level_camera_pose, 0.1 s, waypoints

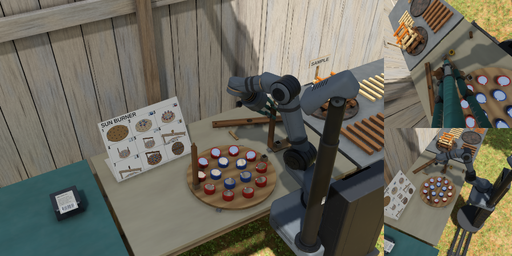R 334 1117 1520, 63 71 32, 46 0 -89, 30. Base. Camera 1409, -3 62 79, 100 4 0
R583779630563571532546500411030 B500500500

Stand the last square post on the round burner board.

R576782623563571532546499411022
